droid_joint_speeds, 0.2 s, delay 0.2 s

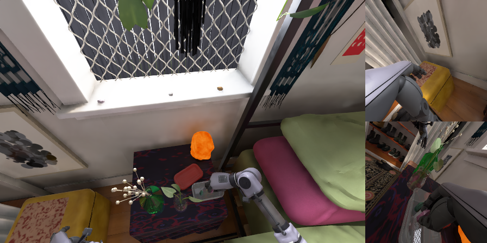R joints -10 25 109 65 -71 -59, 388 -250 639, 8 17 -98, 44 88 19, 10, tips 15 32 125, 21 57 126, 5 57 125, -12 43 56, -28 40 51. L joints -10 -3 123 -27 -81 50, 401 326 736, 16 -8 -98, -62 -79 -3, 96, tips 15 16 121, 26 -109 123, 5 -110 124, -16 -109 120, -41 -106 100. Torso joints 324. Base. Head -21 49. Camera 233 -28 1435, 61 -24 -75, -36 -93 0

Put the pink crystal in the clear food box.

[0.03, -0.04, -0.12, 0.00, 0.02, -0.10, 1.00, 0.000, 0.000, 0.000, 0.000, 0.000, 0.000, 0.000, 0.000, 0.000, 0.000, 0.000, 0.000, 0.000, 0.000, 0.000, 0.00, 0.00, 0.00, 0.00, 0.00, 0.00, 0.01, 0.000, 0.000, 0.000, 0.000, 0.000, 0.000, 0.000, 0.000, 0.000, 0.000, 0.000, 0.000, 0.000, 0.000, 0.000, 0.000, 0.000, 0.000, 0.00, 0.00, 0.00]
